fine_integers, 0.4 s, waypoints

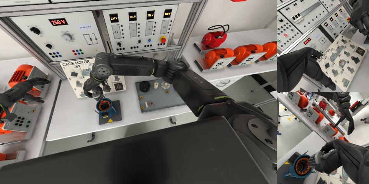R 393 157 293, 1 -1 -100, 2 100 -1, 37, tips 12 14 105, 21 64 105, 6 63 105, -8 35 47, -18 35 43. L 430 382 337, 38 -18 -91, -82 38 -42, 81, tips 13 10 103, 18 -89 104, 3 -90 105, -11 -90 102, -24 -88 86. Base. Camera 119 -11 720, 49 -10 -87, -20 -98 0
39271,15697,29321,269,31362,-134,3666,1164,1418,10463,2085,6351,10540,578,6337,10533,-844,3539,4706,-1830,3537,4263,42980,38230,33692,-15423,24120,-5300,8060,1267,1034,10331,1775,-8902,10426,332,-8951,10526,-1056,-9013,10209,-2363,-8788,8574,0,0,0

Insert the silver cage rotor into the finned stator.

39028,16261,29357,36,31354,-36,2203,1488,5015,9172,1788,4367,9949,514,4560,9910,-903,3597,4712,-1804,3539,4256,42952,38180,33711,-15419,24120,-5312,8060,1264,1029,10332,1776,-8898,10427,332,-8947,10526,-1057,-9014,10208,-2364,-8786,8575,-16,8,1
